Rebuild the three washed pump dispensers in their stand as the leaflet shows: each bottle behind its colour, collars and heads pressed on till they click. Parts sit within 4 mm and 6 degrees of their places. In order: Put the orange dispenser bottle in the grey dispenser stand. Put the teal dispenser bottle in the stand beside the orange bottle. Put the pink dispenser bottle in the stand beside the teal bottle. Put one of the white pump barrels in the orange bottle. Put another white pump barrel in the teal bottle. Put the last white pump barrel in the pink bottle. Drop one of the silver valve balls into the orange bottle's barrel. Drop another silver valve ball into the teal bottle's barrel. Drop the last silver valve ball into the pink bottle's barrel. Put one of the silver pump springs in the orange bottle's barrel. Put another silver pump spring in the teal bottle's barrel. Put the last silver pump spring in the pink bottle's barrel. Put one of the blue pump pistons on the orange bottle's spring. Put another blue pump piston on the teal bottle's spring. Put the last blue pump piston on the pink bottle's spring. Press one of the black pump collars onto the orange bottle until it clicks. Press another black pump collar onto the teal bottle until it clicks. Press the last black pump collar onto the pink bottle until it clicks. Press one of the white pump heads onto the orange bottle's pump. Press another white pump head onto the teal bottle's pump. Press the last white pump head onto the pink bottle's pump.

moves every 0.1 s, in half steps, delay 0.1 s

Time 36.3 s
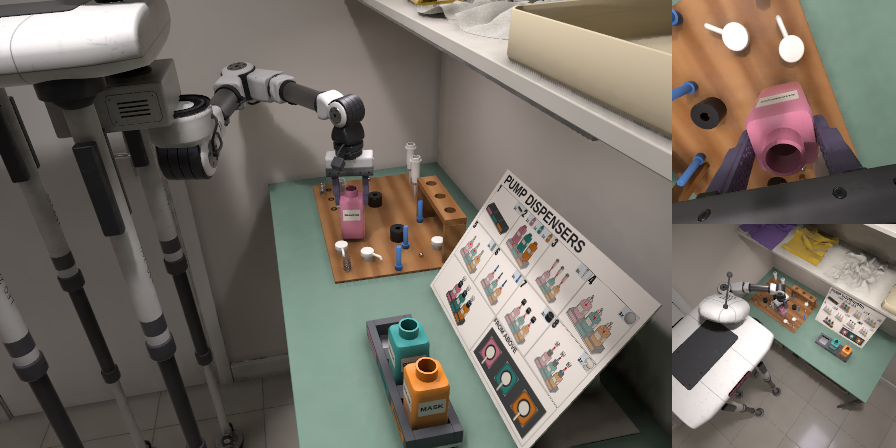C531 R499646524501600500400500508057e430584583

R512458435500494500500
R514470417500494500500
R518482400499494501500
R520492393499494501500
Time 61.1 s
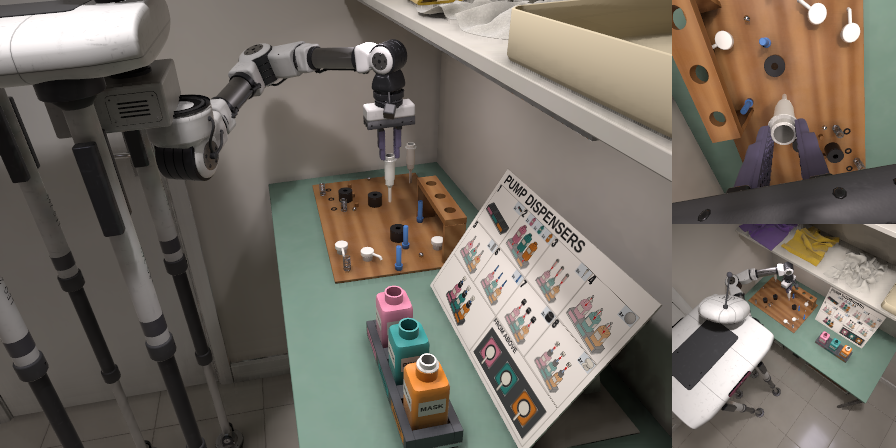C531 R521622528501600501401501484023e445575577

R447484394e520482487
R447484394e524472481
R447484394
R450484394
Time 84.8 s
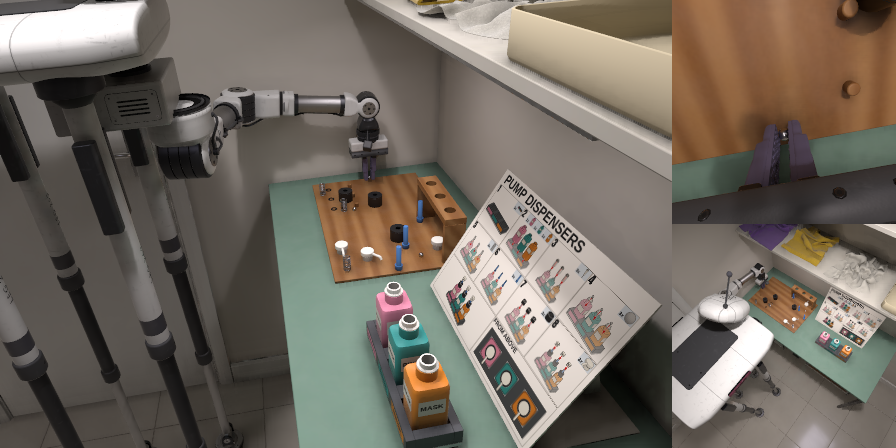C531 R513670603500600500401500484011e425602585

R504454427e491480502
R506462403e493488501
R508468390
R509470384
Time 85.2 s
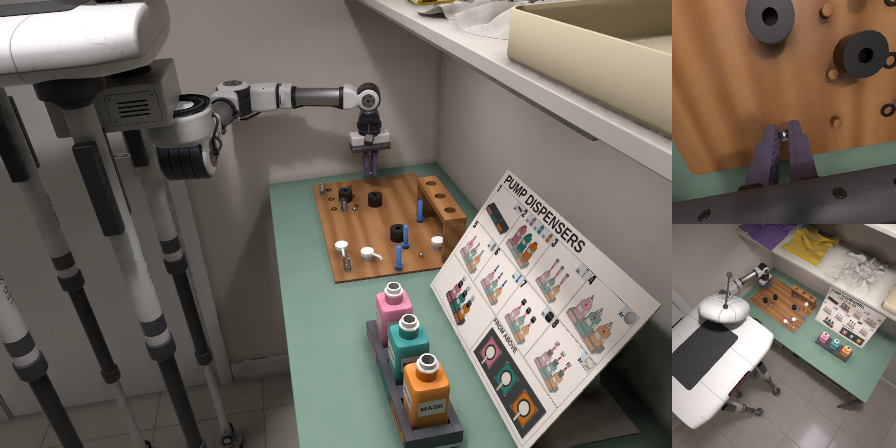C531 R514661588500600501401500484011e423598586

R509472384
R507472383
R506472384
R507472386
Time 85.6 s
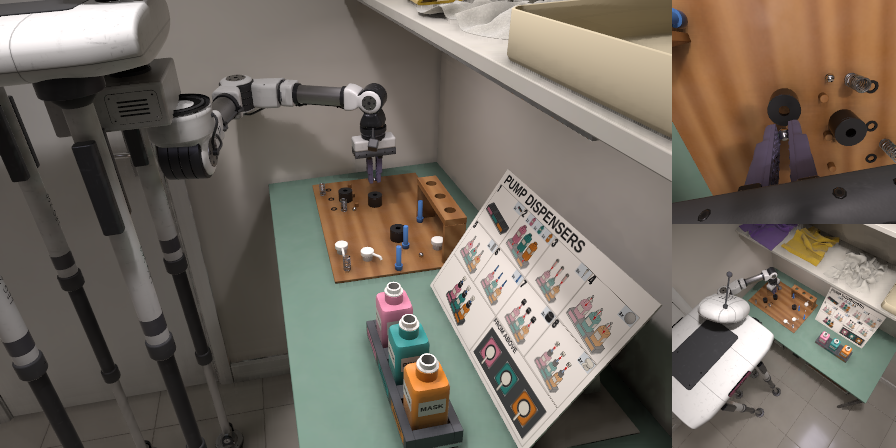C531 R515655564500600501401500484011e426594585

R507472386
R507472383
R509470384
R509472384
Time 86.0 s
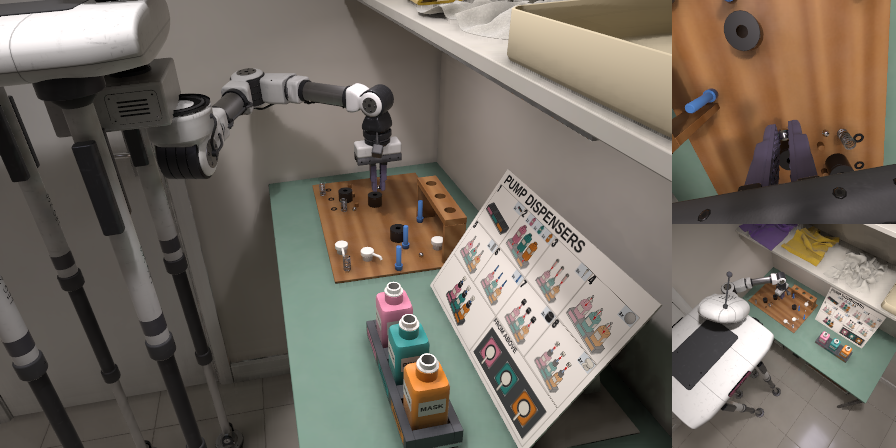C531 R516649540500600501401500484011e435590583

R506474384
R506476384
R507476383
R507480383
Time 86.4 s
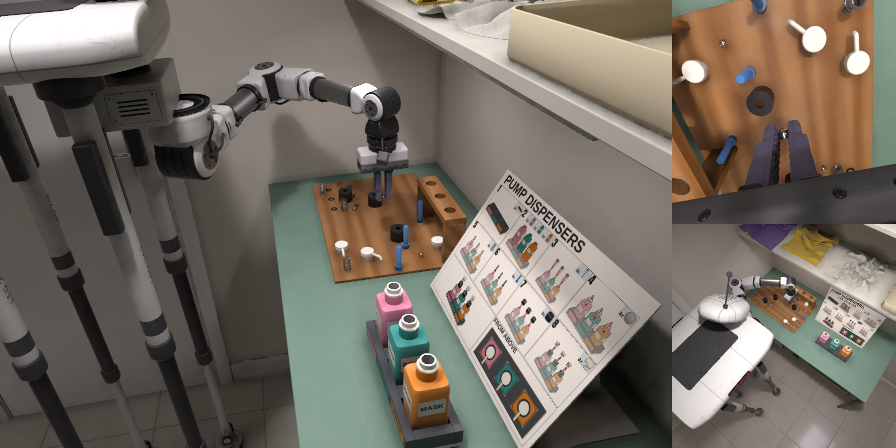C531 R517644517500600501401500484011e448586579

R507480383
R506480384e580492449
R506482384e581490440
R507486383e580486433
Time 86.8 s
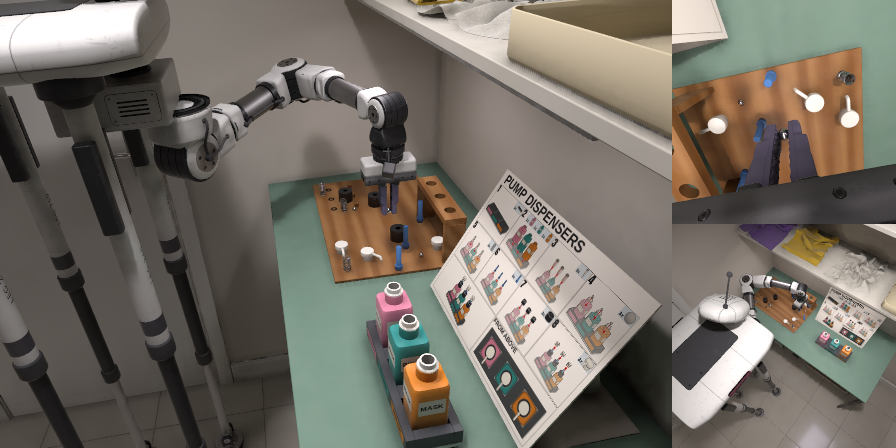C531 R519639490500600501401500484011e469582566

R507486383e577486427
R506488381
R506488381
R506490381
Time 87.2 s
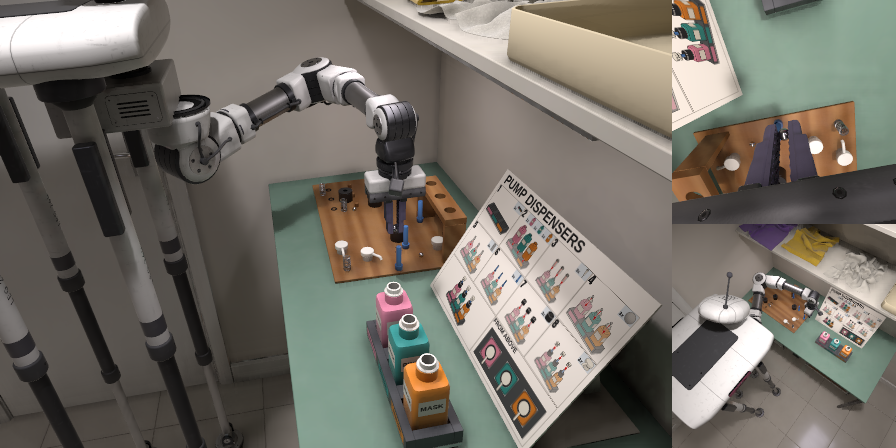C531 R520637469500600501401500484011e481580554

R504490383
R504490383
R504490383
R506490381
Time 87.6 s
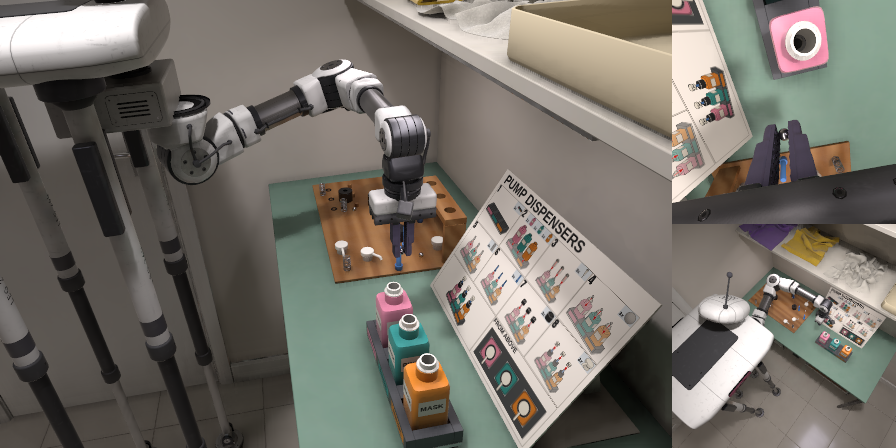C531 R520635445500600501401500484011e494578534

R507490383
R507490383
R506490381
R506490381
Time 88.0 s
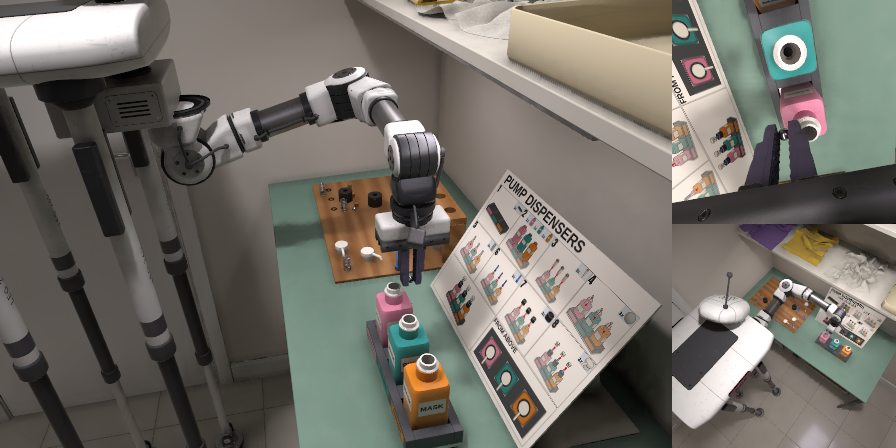C531 R521633421499600501401500484011e501577512

R506490381
R507490383
R507494388
R506508414
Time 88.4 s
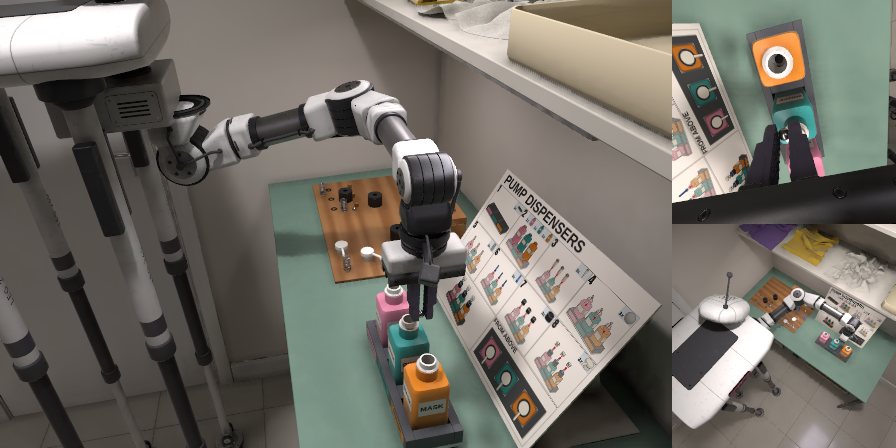C531 R522630396499600501401499484011e502577488

R503520444
R503518473
hold
hold
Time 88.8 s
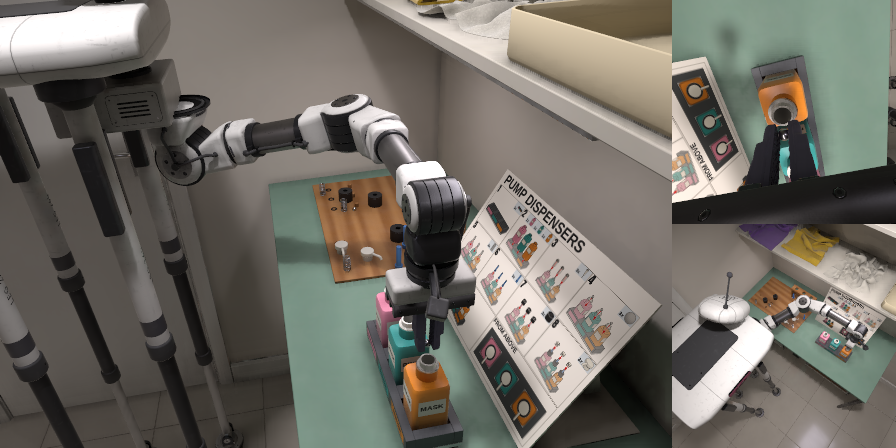C531 R522633386500600500401500484011e500579474

hold
R503508492
R504516483
R501522483
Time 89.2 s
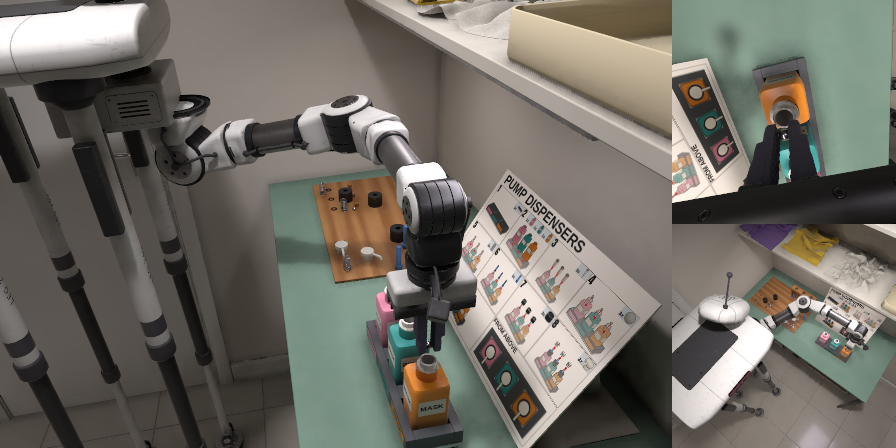C531 R523635384500600500401500484011e500580472

R500518492500500500511
R501512499
R500504500
hold
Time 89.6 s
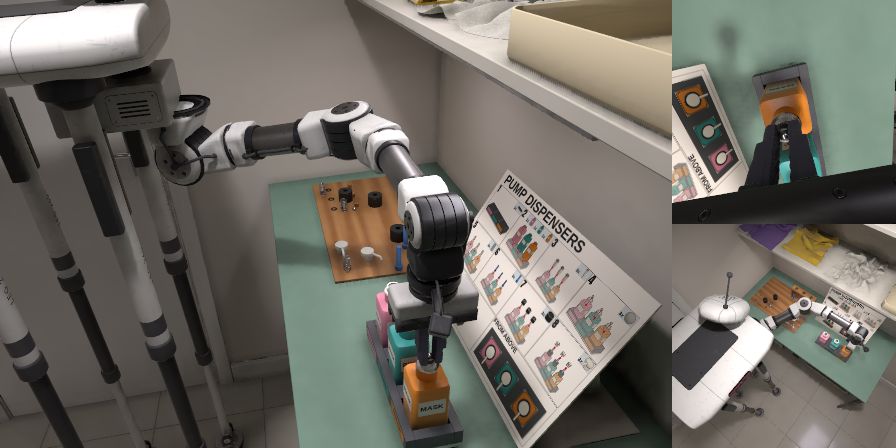C531 R523637383500600500401500484012e500582471

hold
hold
hold
hold
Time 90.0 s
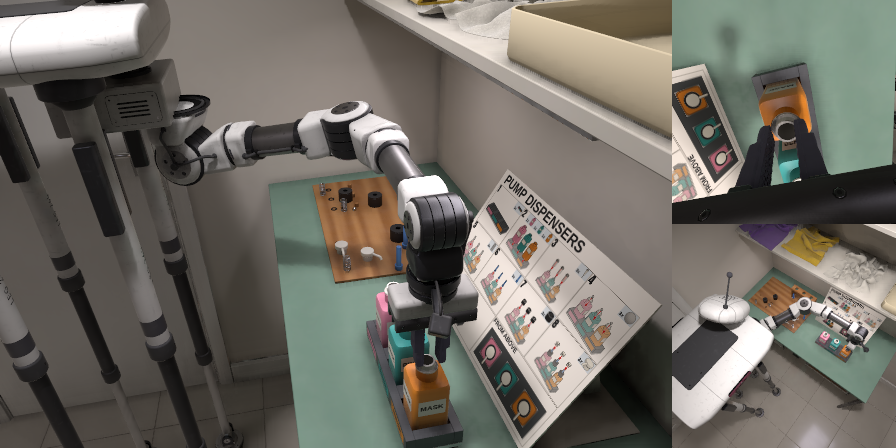C531 R523637383500600500401500484022e500582471

hold
R498480507500498500500
R495460518499496499500
R498460545499488499500
R504478570497478500504
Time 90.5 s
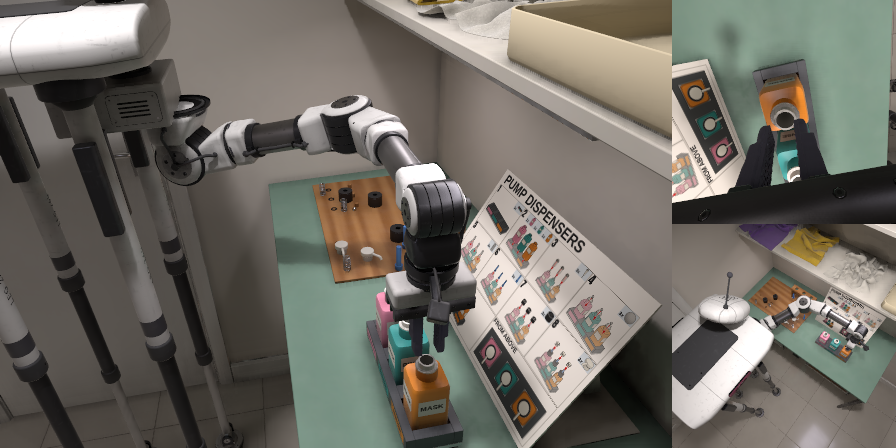C531 R522632386500600500402500482022e500579473

R511498593497470500500
R510508604496466498500
R510514610496464498500
R511516611496462498500
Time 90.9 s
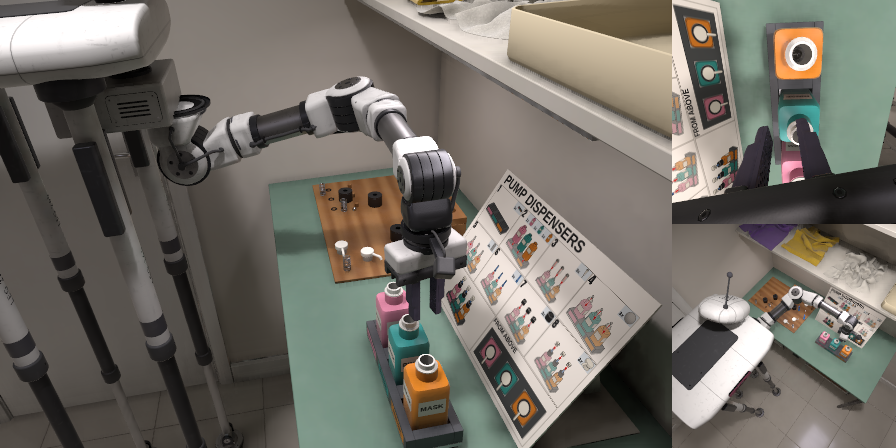C531 R524632405502600497408501462026e502576492

R514516611496462498500
R513516610496464498500
R513516610496464498500e476506605
R513518610496464498500
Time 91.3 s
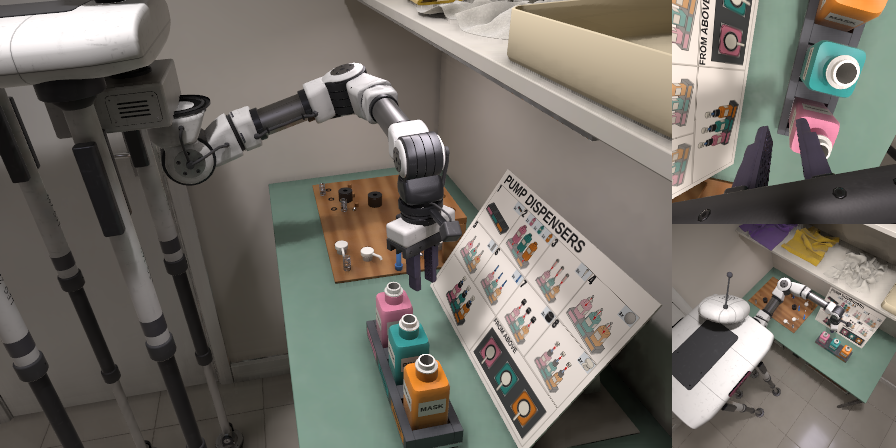C531 R527635427505600495421500439026e500575515

R513522610497464497500
R513524610497464497500
R514526611497464497500
R514528611497464497500
